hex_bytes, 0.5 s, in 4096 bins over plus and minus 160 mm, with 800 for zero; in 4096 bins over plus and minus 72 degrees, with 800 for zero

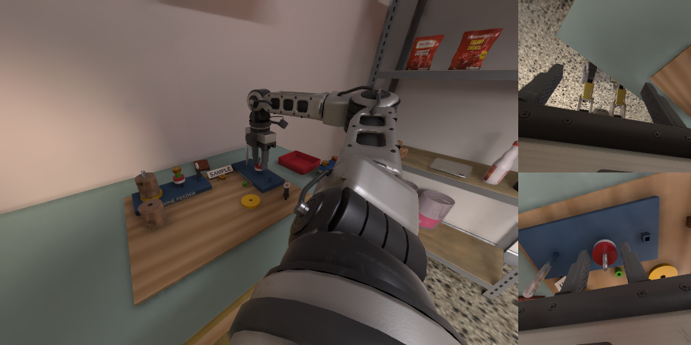R 3 277 550, 0 100 0, 58 0 -81, 42. L -390 60 -6, 0 100 0, 43 0 90, 110. Base. Head -65 30. Camera 347, 0 50 87, 100 0 0

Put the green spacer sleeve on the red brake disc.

6F282D6E1800800800ABE800800800800800800000800800800800800
